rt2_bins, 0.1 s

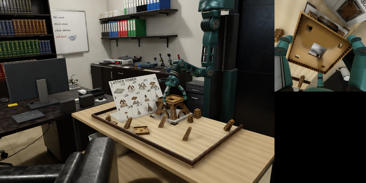R 405 -85 150, 0 1 -100, -100 2 0, 148, tips 0 -86 150, 76 44 149, -79 46 148. Base. Camera 1535 806 594, -64 -72 -26, -74 68 -4

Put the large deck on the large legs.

0 128 128 128 128 128 128 3 128 127 128 128 128 128 128 128 128 128 128 128
